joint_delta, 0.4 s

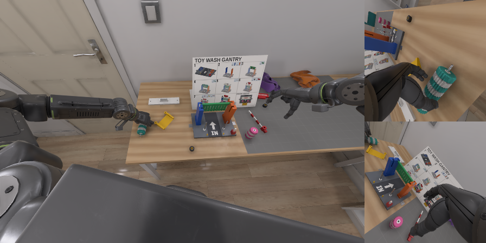R joints 76 75 -73 112 87 -58 2, 503 -281 255, 0 1 -100, 82 57 0, 73, tips 12 -3 104, 20 82 106, 6 82 105, -8 34 56, -18 33 50. L joints 87 71 -124 113 63 -32 -36, 436 312 45, 31 38 -87, -18 92 34, 56, tips 13 -5 105, 20 -74 106, 5 -74 105, -8 -34 56, -18 -33 50. Torso joints 746. Base. Head 13 56. Camera 122 16 623, 54 12 -83, 22 -98 0

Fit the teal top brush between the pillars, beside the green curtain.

R500500500500500500500501t500500500i500500500m500500500r500500500l500500499 L476482496456510535480501t500500500i500499500m500500500r500500500l501500499 B500500500
